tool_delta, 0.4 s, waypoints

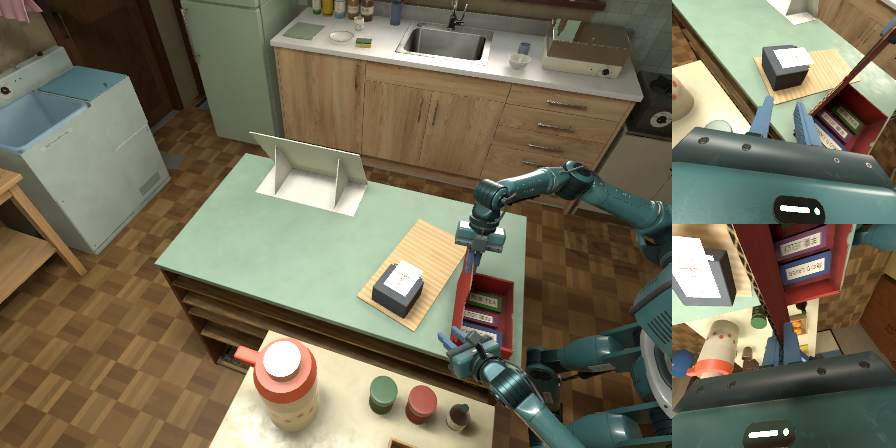R 344 826 596, -7 94 -34, 95 -4 -31, 3. L 274 899 449, -32 51 80, 92 -2 38, 30. Base. Camera 1945, 0 74 67, 100 1 0

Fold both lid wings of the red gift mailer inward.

R500500500500500500497 L498537498487504505512 B500500500
